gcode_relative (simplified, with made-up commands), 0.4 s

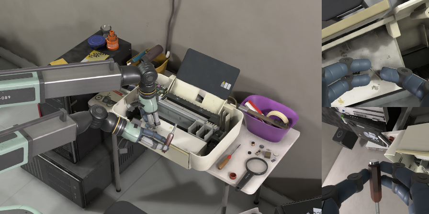R 717 74 680, 87 -26 -42, 3 88 -47, 11, tips 0 -15 145, 12 13 146, -12 13 146. L 690 297 573, 0 1 -100, -34 94 1, 11, tips 0 15 129, 12 -14 130, -12 -14 130. Camera 531 -1146 1964, 11 74 -67, 99 -14 0

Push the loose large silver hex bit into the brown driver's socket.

T1 G91 G1 X0.0 Y0.0 Z0.0 A0.0 B0.0 C0.0 S0.0
T2 G91 G1 X0.0 Y-0.2 Z-1.9 A0.0 B0.0 C0.0 S13.1
T2 M100 (thumb) 0.0 1.0 0.9
